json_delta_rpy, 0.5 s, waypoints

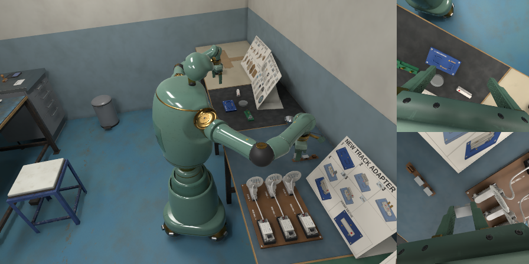R 457 -438 172, 4 3 -100, -58 -82 -4, 33. L 422 439 214, 0 -1 -100, 0 100 -1, 110. Base. Camera -226 -1116 1055, 22 75 -62, 93 -35 -10

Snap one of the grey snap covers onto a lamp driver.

{"right": {"position": {"x": -54.0, "y": -86.5, "z": 10.0}, "rotation": {"roll": 1.0, "pitch": -0.4, "yaw": 45.7}, "grip": 0.18}, "left": {"position": {"x": 0.6, "y": 0.0, "z": -0.3}, "rotation": {"roll": 0.4, "pitch": 0.0, "yaw": 0.1}}, "base": {"forward": 0.3, "left": 0.3, "turn_left": 0.1}}
